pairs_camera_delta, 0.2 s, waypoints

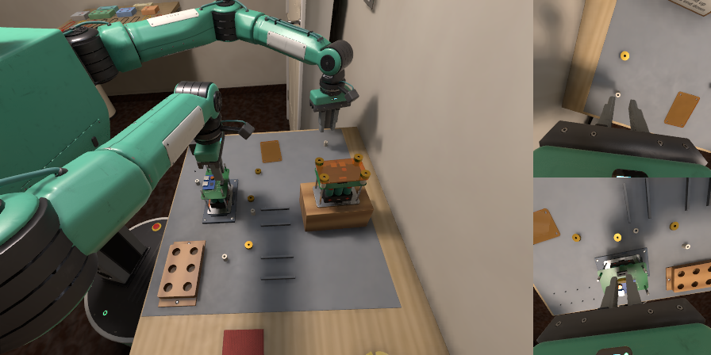R -122 -12 647, 5 66 75, 0 75 -66, 15. L 191 -161 797, 6 71 70, -98 19 -10, 26. Base. Camera 592, -7 -66 -75

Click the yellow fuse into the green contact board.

R: position x=+1 y=+5 z=+5 rotation rx=+0.0 ry=+0.2 rz=-1.0 grip=-15 | L: position x=+10 y=+17 z=+30 rotation rx=+3.8 ry=-0.5 rz=+0.1 | base forward=+0 left=+0 turn_left=+0.0
